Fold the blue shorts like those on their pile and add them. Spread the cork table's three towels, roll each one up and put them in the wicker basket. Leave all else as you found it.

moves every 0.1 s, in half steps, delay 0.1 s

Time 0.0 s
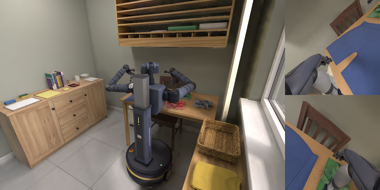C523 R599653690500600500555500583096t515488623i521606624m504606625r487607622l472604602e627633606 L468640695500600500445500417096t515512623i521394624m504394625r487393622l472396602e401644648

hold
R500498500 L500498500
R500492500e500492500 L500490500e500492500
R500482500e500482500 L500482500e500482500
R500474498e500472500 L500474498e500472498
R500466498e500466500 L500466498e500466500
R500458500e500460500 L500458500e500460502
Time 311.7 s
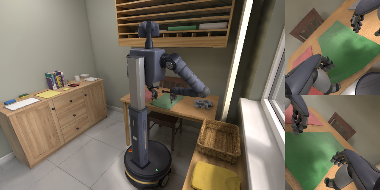C523 R579673604503599515520485597050t515514624i521579625m504579625r488580622l472582609e618609508 L532672620493599491440488421050t515486625i521421625m504420625r488420622l472418609e467612664

R571482549496488500500 L574484528506492498500e556506497
R569482549498486500500 L574484530506490496500e556504499
R571484551498486500500 L578484532506490496500
R573484550496486500500 L578484530506492498500
R571484551496486500500 L576484530504492498500
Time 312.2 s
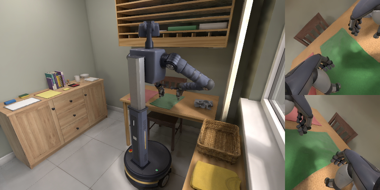C523 R598669617501599512508488599050t515514624i521579625m504579625r488580622l472582609e629597519 L553668628496600495447494415050t515486625i521421625m504420625r488420622l472418609e482613664

R571484549496488500500e533440554 L576484530504490496500e556494495
R571484549496488500500 L576484530506490496500
R571482551496486502500 L576484530506492496500
R567484549496486502500 L574486528506492496500
R556486539498490500500 L559486523504492496500
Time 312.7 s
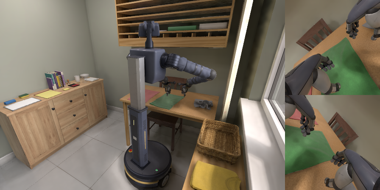C523 R617665631499600508495492600050t515514624i521579625m504579625r488580622l472582609e637581535 L574664637499600499454499411050t515486625i521421625m504420625r488420622l472418609e497612661

R544488530498494500500 L545490518502494498500e536490496
R537490524498494500500 L539490516504496498500
R541488528498494498500e495502518 L541490516504496498500
R552488537498490500500e488550503 L555488521504494498500
R558490537496488502500e483556513 L563488525504492498500
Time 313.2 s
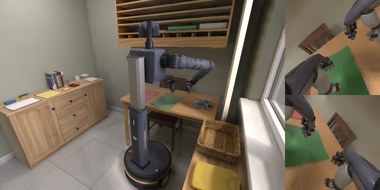C523 R631661640500600506487494599050t515514624i521579625m504579625r488580622l472582609e638569548 L588661642501600502459502409050t515486625i521421625m504420625r488420622l472418609e508610659

R537494524e487534513 L541492516
Re494512504 L512498505
hold
R496496500502500498500
hold
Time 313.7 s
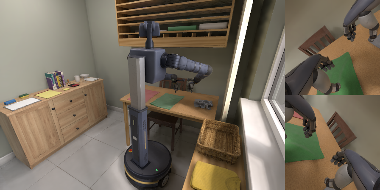C523 R638660645498600504482495598050t515514624i521579625m504579625r488580622l472582609e635577550 L597659646501600504462504407050t515486625i521421625m504420625r488420622l472418609e514608657

hold
hold
hold
hold
hold
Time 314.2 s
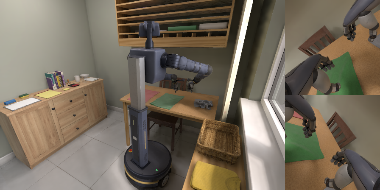C523 R639660645499600505482495598050t515514624i521579625m504579625r488580622l472582609e635577550 L597659646502600504462504407050t515486625i521421625m504420625r488420622l472418609e514608657

R500498500
hold
hold
hold
B500500495
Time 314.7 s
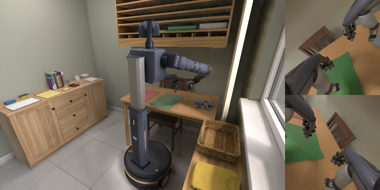C523 R638660645499600505482495598050t515514624i521579625m504579625r488580622l472582609e635577550 L597659646502600504462504407050t515486625i521421625m504420625r488420622l472418609e514608657

B500500484
R500500498 B500500468
R502500496 L502498496 B500500453
R504500494 L504498496 B500500442
B500500434
